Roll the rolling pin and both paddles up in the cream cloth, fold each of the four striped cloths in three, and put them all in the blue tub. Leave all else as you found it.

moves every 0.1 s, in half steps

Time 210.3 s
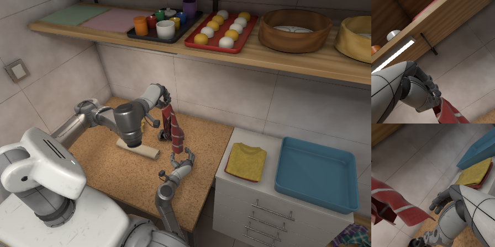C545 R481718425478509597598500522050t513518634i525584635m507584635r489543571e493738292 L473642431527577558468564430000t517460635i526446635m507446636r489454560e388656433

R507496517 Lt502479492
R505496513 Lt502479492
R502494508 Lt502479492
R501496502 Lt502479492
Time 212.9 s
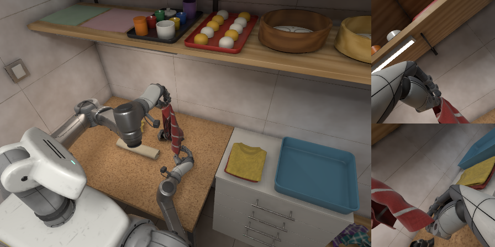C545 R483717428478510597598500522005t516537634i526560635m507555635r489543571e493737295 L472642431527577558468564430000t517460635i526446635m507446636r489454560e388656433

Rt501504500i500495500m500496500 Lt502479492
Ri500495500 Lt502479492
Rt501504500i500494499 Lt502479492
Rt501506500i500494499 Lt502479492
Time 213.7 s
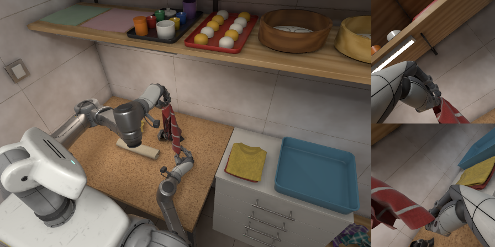C545 R483717428478510597598500522000t516538635i526553635m507553636r489543570e493737295 L472642431527577558468564430000t517460635i526446635m507446636r489454560e388656433

Rt503522492r500500497 Lt502479492
Rt503523492r500500497 Lt502479492
Rt503522492r500500497 Lt502479492
Rt502521493r500500497 Lt502479492
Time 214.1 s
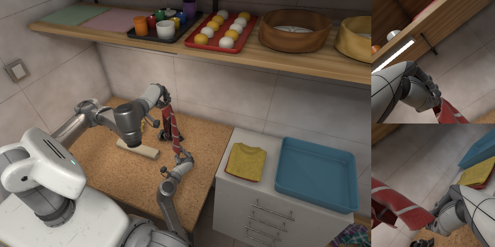C545 R483717428478510597598500522000t516539635i526549634m504548634r489543567e493737295 L472642431527577558468564430000t517460635i526446635m507446636r489454560e388656433

Rt502521493r500501497 Lt502479492
Rt502521493r500501497 Lt502479492
Rt502521493r500501497 Lt502479492
Rt502521493 Lt502479492
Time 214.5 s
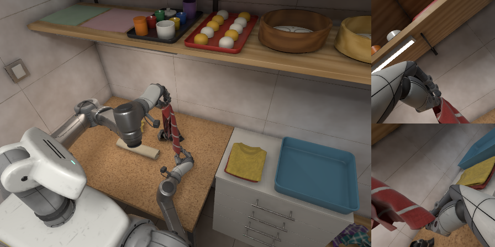C545 R483717428478510597598500522000t517539635i526549634m504548634r489545562e493737295 L472642431527577558468564430000t517460635i526446635m507446636r489454560e388656433

Rt502521493r500501498 Lt502479492
Rt502521493 Lt502479492
Rt502521493r500502499 Lt502479492
Rt502521493 Lt502479492
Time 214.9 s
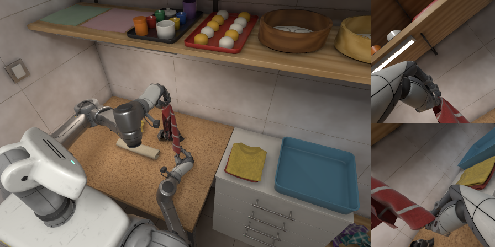C545 R483717428478510597598500522000t517539635i526549634m504548634r489546561e493737295 L472642431527577558468564430000t517460635i526446635m507446636r489454560e388656433

Rt502521493 Lt502479492
Rt502521493 Lt502479492
Rt502521493 Lt502479492
Rt502521493 Lt502479492
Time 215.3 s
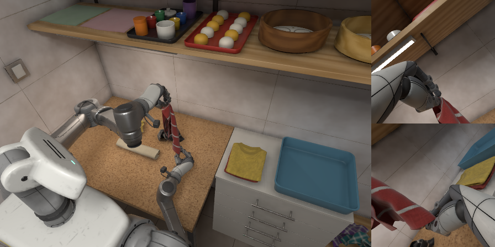C545 R483717428478510597598500522000t517539635i526549634m504548634r489547560e493737295 L472642431527577558468564430000t517460635i526446635m507446636r489454560e388656433

Rt502521493 Lt502479492
Rt502521493 Lt502479492
Rt502521493 Lt502479492
Rt502521493 Lt502479492
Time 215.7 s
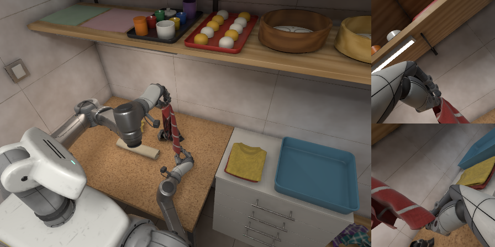C545 R483717428478510597598500522000t517539635i526550634m504548634r489547560e493737295 L472642431527577558468564430000t517460635i526446635m507446636r489454560e388656433

Rt502521493 Lt502479492
Rt502521493 Lt502479492
R502496496497498499500t502521493 L496500498t502479492
R509492495494494497500t502521492 L493502499t502479492
R516486491490488494500t502521492 L491506500497502499500t502479492
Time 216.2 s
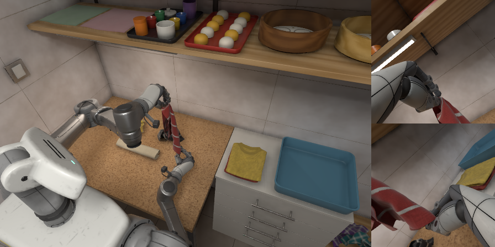C545 R483717428476512596597500524000t517539635i526550634m504548634r489547560e494737295 L472643431527577558468564430000t517460635i526446635m507446636r489454560e387656433

R521482488485484490500t502521493 L490510503t502479492
R523476487482482489500t502521493e576480505 L486514503497502502500t502479492
R525472488479482487500t502521493e592472512 L482516505497502502500t502479492
R527470487478480485500t502521493 L481518506497504502500t502479492
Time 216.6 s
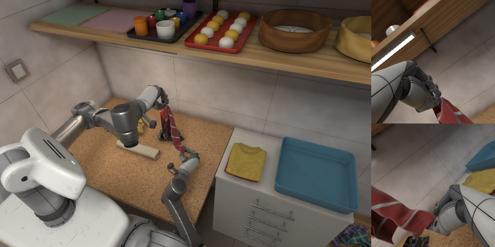C545 R488713425466525591593496536000t517539635i526550634m504548634r489547560e509733295 L469645432527578556466562429000t517460635i526446635m507446636r489454560e383659433

R524470486478480485500t502521493 L482520505497504502500t502479492
R521468488479480484500t502520493 L482520505497504502500t502479492
R519466489480482481500t502520492 L482522505497504502500t502479492
R519464489480482481500t502520492 L481522506497506502500t502479492
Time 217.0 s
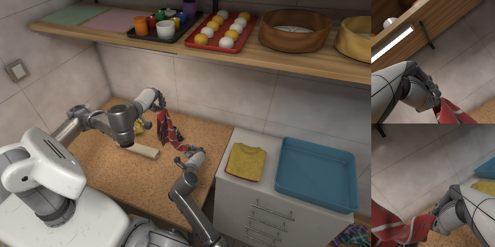C545 R492708423459540582588493548000t517540635i526550634m504548634r489547560e528724299 L466650433528580553463560429000t517460635i526446635m507446636r489454560e376663433

R516464488482482480500t502520493e583436529 L480524509497506502500t502479492
R513464490484484479500t502520493e577434530 L481524506497506502500t502479492
R511464491484484477500t502520493 L481524506497504502500t502479492
R509462492486484476500t502520493 L481524506496506500500t502479492
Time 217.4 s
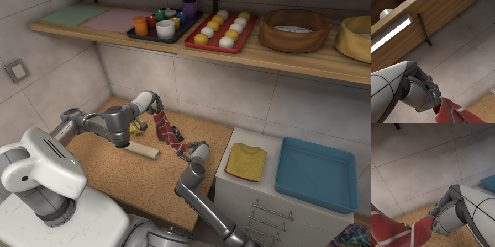C545 R495701420457558569579487560000t517540635i526550634m504548634r489547560e543712304 L462656435529582550459557429000t517460635i526446635m507446636r489454560e368666432

R509462492489486476500t502520493 L481526506496506500500t502479492e457510492
R505460493489486476500t502520493 L481526506497506502500t502479492
R505458493488486475500t502520493 L480528505497508502500t502479492
R505456493487486473500t502520493 L480530505497508502500t502479492
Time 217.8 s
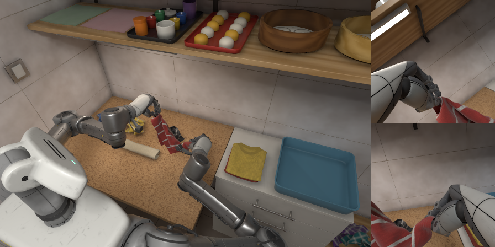C545 R497695419461569561570480568000t517540635i526550634m504548634r489547560e553699310 L459661437530583547456555429000t517460635i526446635m507446636r489454560e359669430

R505454493487486473500t502520493 L479532503497508502500t502479492
R503452494490488474500t502520493e534426536 L479532503497508502500t502479492
R503452494490488474500t502520493 L479532503497510502500t502479492
R502452495489488472500t502520493 L479534503497510502500t502479492
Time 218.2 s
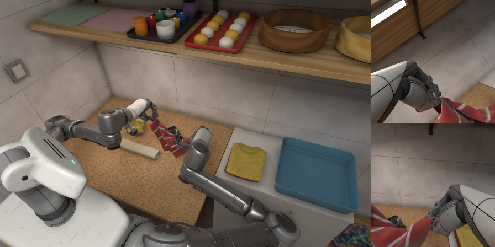C545 R499687417470580552559473576000t517540635i526550634m504548634r489547560e560685317 L455668438531585543451553431000t517460635i526446635m507446636r489454560e349672427

R499450494490488471500t502520493 L479536503495510503500t502479492
R497450495491488473500t502520493 L479534503498510504500t502479492
R497454495492490474500t502520493 L480532502498510504500t502479492
R497460495493492476500t502520493 L485526502497508502500t502479492
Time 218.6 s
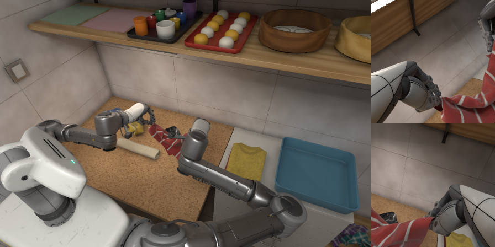C545 R499676416484589543545468583000t517540635i526550634m504548634r489547560e563672324 L451676438532587538444549434000t517460635i526446635m507446636r489454560e339675423

R497468495496494481500t502520493 L487520501498506501500t502479492
R498480497498496488500t502520493 L493514499498504501500t502479492
R499490498t502520493 Lt502479492
Rt502520493 L499500498t502479492
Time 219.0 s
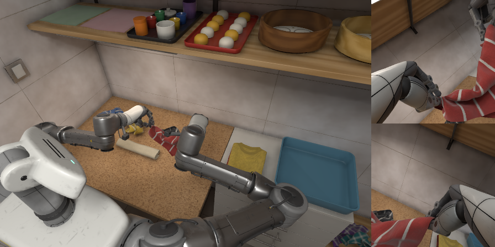C545 R499672416492591541540465585000t517540635i526550634m504548634r489547560e563666328 L449680439532588536442548435000t517460635i526446635m507446636r489454560e335675421

Rt502520493 Lt502479492
Rt502520493 Lt502479492
Rt502520493 Lt502479492
Rt502520493 Lt502479492
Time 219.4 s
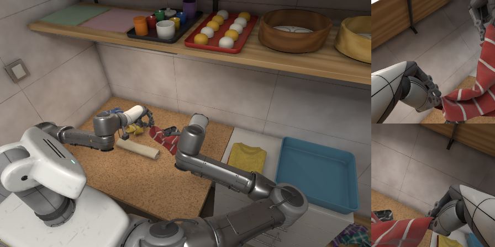C545 R499672416492591541540465585000t517540635i526550634m504548634r489547560e563666328 L449680439532588535442548435000t517460635i526446635m507446636r489454560e335675421

Rt502520493 L501498497t502479492
Rt502520493 Lt502479492
Rt502520493 Lt502479492
Rt502520493 Lt502479492
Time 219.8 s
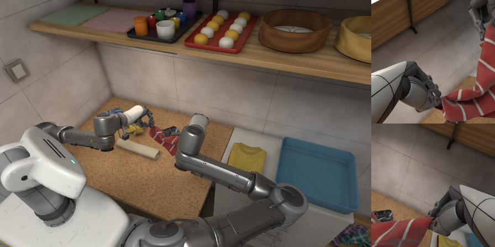C545 R499672416492591541540465585000t517540635i526550634m504548634r489547560e563666328 L449679439532588536442548435000t517460635i526446635m507446636r489454560e335675421

Rt502520493 Lt502479492
Rt502520493 Lt502479492
Rt502520493 Lt502479492
Rt502520493 Lt502479492
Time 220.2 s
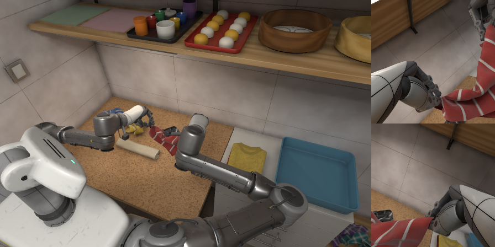C545 R499672416492591541540465585000t517540635i526550634m504548634r489547560e563666328 L449679439532588536442548435000t517460635i526446635m507446636r489454560e335675421

Rt502520493 Lt502479492
Rt502520493 Lt502480493m498510495
Rt502520493 Lt501490496i499498500m499500497r500501503
Rt502520493 Lt498508499i501483502m500483500r500501506
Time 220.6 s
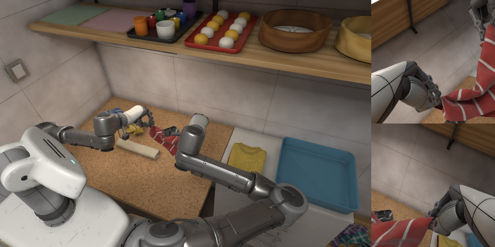C545 R499672416492591541540465585000t517540635i526550634m504548634r489547560e563666328 L449679439532588536442548435000t517459635i526445635m506446636r489454561e335675421

Rt502520493 Lt497520500i500477501m501474500r500504508
Rt502520493 Lt496523500m500477500r500502508
Rt502520493 Lt498514500i499487499m500487499
Rt502520493
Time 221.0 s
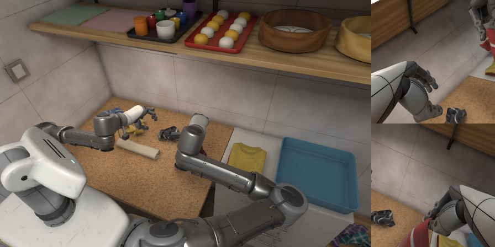C545 R499672416492591541540465585000t517540635i526550634m504548634r489547560e563666328 L449679439532588536442548435041t514479634i526423636m507420635r489457570e335675421

Rt502520493
Rt502520493
Rt502520493
Rt502520493
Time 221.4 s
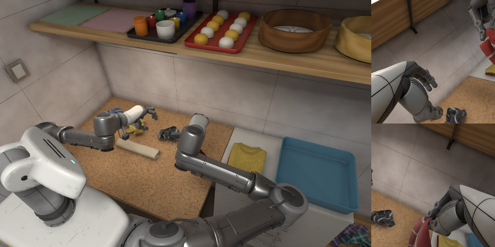C545 R499672416492591541540465585000t517540635i526550634m504548634r489547560e563666328 L449679439532588536442548435045t514480634i526419635m507419635r489457571e335675421

Rt502520493
Rt502520493
Rt502520493
Rt502520493
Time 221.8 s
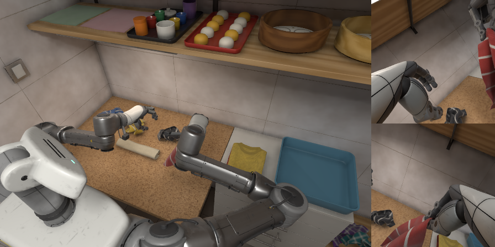C545 R499672416492591541540465585000t517540635i526550634m504548634r489547560e563666328 L449679439532588536442548435045t514480634i526419635m507419635r489457571e335675421

Rt502520493
Rt502520493
Rt502520493
Rt502520493
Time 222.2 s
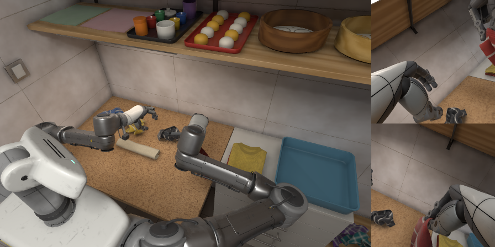C545 R499672416492591541540465585000t517540635i526550634m504548634r489547560e563666328 L449679439532588536442548435045t514480634i526419635m507419635r489457571e335675421

Rt502520493
Rt502520493
Rt502520493
Rt502520493
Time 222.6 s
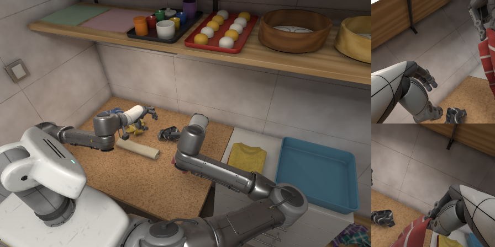C545 R499672416492591541540465585000t517540635i526550634m504548634r489547560e563666328 L449679439532588536442548435045t514480634i526419635m507419635r489457571e335675421

Rt502520493
R499496498t502520493 L496498498
R499492498501500497500t502520493 L490498499500502500500e486490499
R498486501502500495500t502520493e501484511 L479500500e473486492
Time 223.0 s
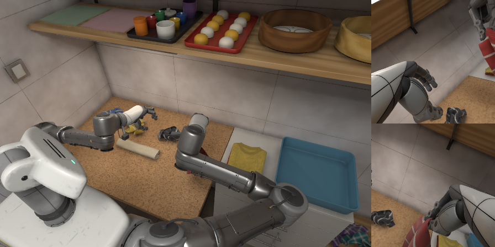C545 R500672416492591541540465585000t517540635i526550634m504548634r489547560e563666328 L449679439532588535441548435045t514480634i526419635m507419635r489457571e334675421

R497482502501502493500t502520493 L470500501501504502500
R498478501501504490500t502520493 L463502503499504503500
R498476501503504489500t502520493 L460502502499504503500
R499474503502504487500t502520493 L459502505499504503500e445462480
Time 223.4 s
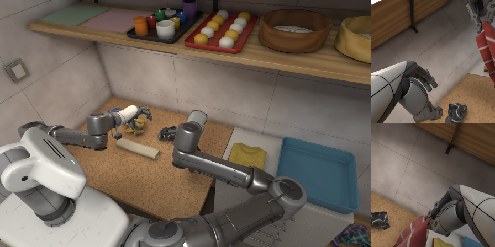C545 R500668417498591542539462584000t517540635i526550634m504548634r489547560e563662332 L443680440532588534439547436045t514480634i526419635m507419635r489457571e325671418

R500474504503504489500t502520493 L464502502498504501500e444408490
R499476503501502490500t502520493 L467504503497502502500e445370497
R500482500502502492500t502520493 L473504501497502502500e463384496
R502484499501502493500t502520493 L479504500497502502500e478420494
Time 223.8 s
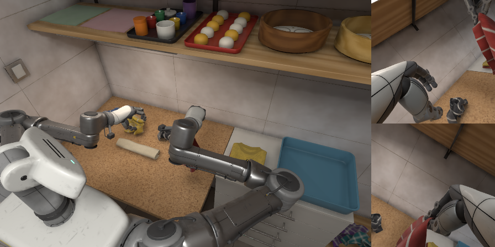C545 R500663418506590543538458582000t517540635i526550634m504548634r489547560e562658336 L435681441531589533437545437045t514480634i526419635m507419635r489457571e314650416

R502488499502502495500t502520493 L489504497496500500500e492460498
R499492498500502496500t502520493 L495504496496500500500
R499492498500502496500t502520493 L499504494496500500500
R499492498t502520493 L497506495495498498500
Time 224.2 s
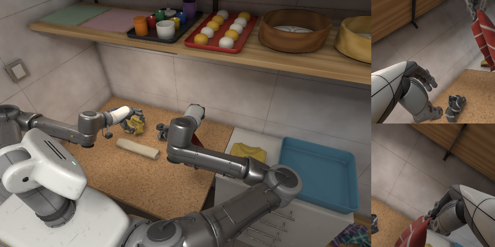C545 R500661418510590543537456582000t517540635i526550634m504548634r489547560e561657338 L433683440531590530437543435045t514480634i526419635m507419635r489457571e313645415

R500492496501502497500t502520493 L497506495494498497500
R500492496501502497500t502520493 L500506496493496495500
R499492498501500497500t502520493 L500506496493496495500
R499494498501500497500t502520493 L500506496492496493500
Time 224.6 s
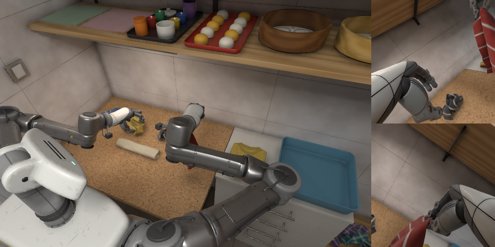C545 R500660418512589543537455581000t517540635i526550634m504548634r489547560e560656339 L433684440533591527440542432045t514480634i526419635m507419635r489457571e312646415

R499494498501502497500t502520493 L498506497492494491500
R498494497501502497500t502520493 L498508497492494491500
R498494497501502497500t502520493 L498510497490494490500
R501494497501500497500t502520493 L498510497489492488500
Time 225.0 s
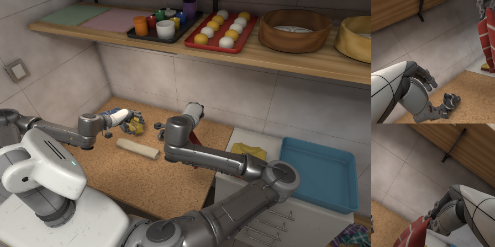C545 R500659418515589544537454581000t517540635i526550634m504548634r489547560e560655341 L433686439538590521445541427045t514480634i526419635m507419635r489457571e311649413

R501494497501500497500t502520493 L501508497488490486500
Rt502520493 L501508497488490486500
R500496496499502498500t502520493 L500510496489490485500
R501496497t502520493 L500510496488490484500
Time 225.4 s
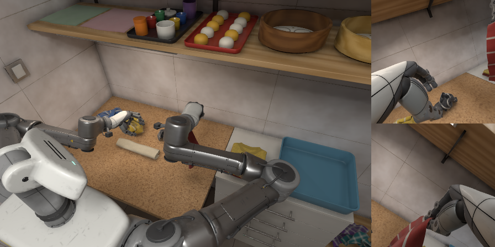C545 R500658418516589544537454581000t517540635i526550634m504548634r489547560e559654341 L433688439546587517455539420045t514480634i526419635m507419635r489457571e309654412

R499494498501502497500t502520493 L498512497486488483500
Rt502520493 L498512497485488481500e496526489
R501496497501500497500t502520493 L500512496485488481500e496528489
R500496496t502520493 L502512495485486478500e498536488
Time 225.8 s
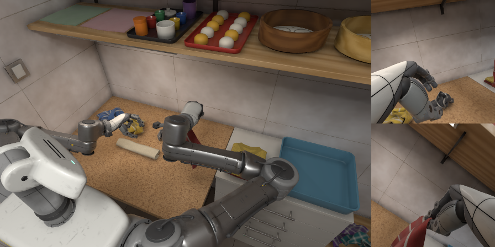C545 R500658418518588544537453580000t517540635i526550634m504548634r489547560e559653342 L433691438554583512465536413045t514480634i526419635m507419635r489457571e308659409

R500496496t502520493 L502514495484484479500
Rt502520493 L502514496483484478500
R501496497499502498500t502520493 L502514496483484478500
Rt502520493 L502514495482484476500
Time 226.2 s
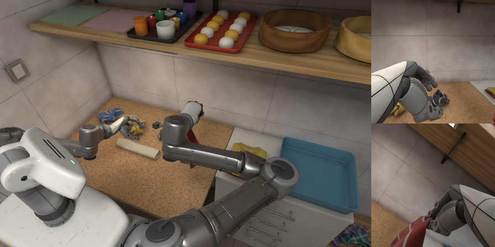C545 R500657418519588543537453580000t517540635i526550634m504548634r489547560e559653343 L434694438567574509482527406045t514480634i526419635m507419635r489457571e307668406

Rt502520493 L503514494482482476500
R501498497502500499500t502520493 L503516494481482474500
Rt502520493 L506516494481480474500
R501498497t502520493 L506516494481480474500e511560475
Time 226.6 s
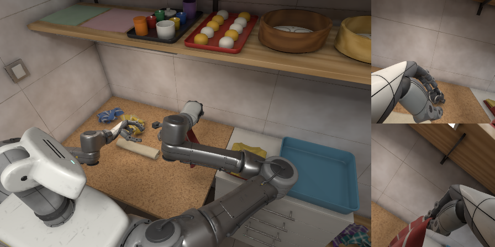C545 R500657418520588544536452580000t517540635i526550634m504548634r489547560e559653343 L435697437578562509499516401045t514480634i526419635m507419635r489457571e308680401

Rt502520493 L505514493482482476500e514556476
Rt502520493 L503514494483484478500e512550477
Rt502520493 L504512495487486482500
Rt502520493 L504506495490490487500
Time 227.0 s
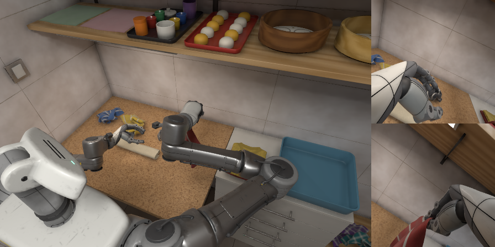C545 R500657418520588544536452580000t517540635i526550634m504548634r489547560e559653343 L436699437586550512512502401045t514480634i526419635m507419635r489457571e310691396

Rt502520493 L502502496
Rt502520493
Rt502520493
Rt502520493
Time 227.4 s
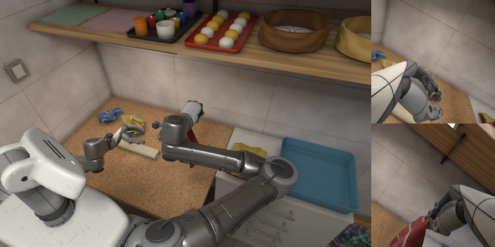C545 R500657418520588544536452580000t517540635i526550634m504548634r489547560e559653343 L436700436587548512514500401045t514480634i526419635m507419635r489457571e311693395

Rt502520493
Rt502520493
R500498496t502520493 L502498496
Rt502520493
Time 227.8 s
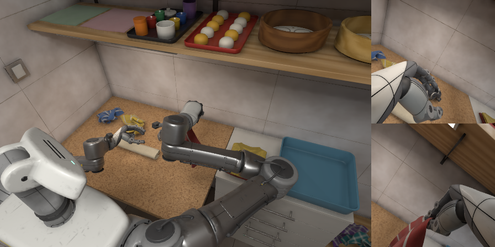C545 R500657418520588544536452580000t517540635i526550634m504548634r489547560e559653343 L437700436587548512514500401045t514480634i526419635m507419635r489457571e311693395

Rt502520493
Rt502520493
Rt502520493
Rt502520493
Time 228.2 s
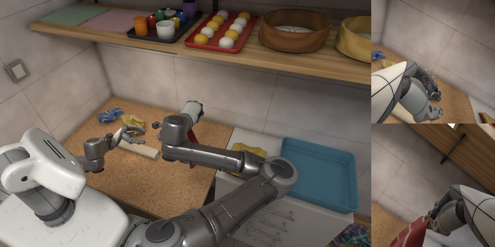C545 R500657418520588544536452580000t517540635i526550634m504548634r489547560e559653343 L437700436587548512514500401045t514480634i526419635m507419635r489457571e311693395

Rt502520493
Rt502520493
Rt502520493
Rt502520493
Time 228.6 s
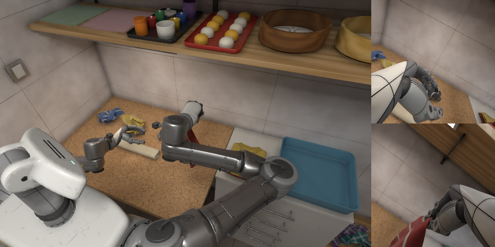C545 R500657418520588544536452580000t517540635i526550634m504548634r489547560e559653343 L437700436587548512514500401045t514480634i526419635m507419635r489457571e311693395

Rt502520493
Rt502520493
Rt502520493
Rt502520493
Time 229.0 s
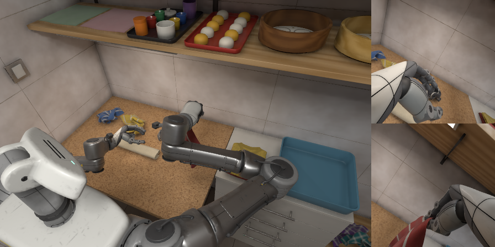C545 R500657418520588544536452580000t517540635i526550634m504548634r489547560e559653343 L437700436587548512514500401045t514480634i526419635m507419635r489457571e311693395

Rt502520493
Rt502519493
Rt502519493
Rt502520493
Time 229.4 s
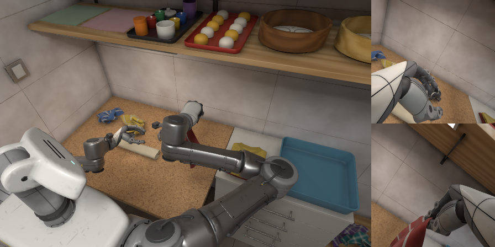C545 R500657418520588544536452580000t517540635i526550634m504548634r489547560e559653343 L437700436587548512514500401045t514480634i526419635m507419635r489457571e311693395

Rt502520493
Rt502520493
Rt502519493
Rt502519493
R502498496500496500500t502520493 Lt500497500i500502500m500502500
R502498496500490500500t502520493 L501502497501502497500t500494500
